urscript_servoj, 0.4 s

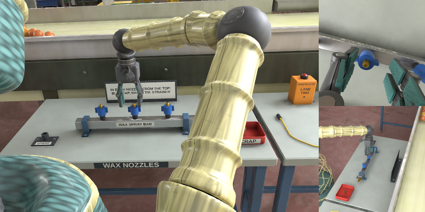R joints 123 15 60 85 -55 -76 49, 787 52 135, 0 0 -100, -14 99 0, 58. Torso joints 450. Camera -160 -287 623, 86 21 -46, 21 -98 -5
servoj([2.1548, 0.2615, 1.0478, 1.4853, -0.9572, -1.3206, 0.8491])
rq_move(124)
set_torso([0.450])

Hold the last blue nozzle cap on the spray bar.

servoj([2.1485, 0.1344, 1.0961, 1.4101, -0.9225, -1.3396, 0.8844])
set_torso([0.449])
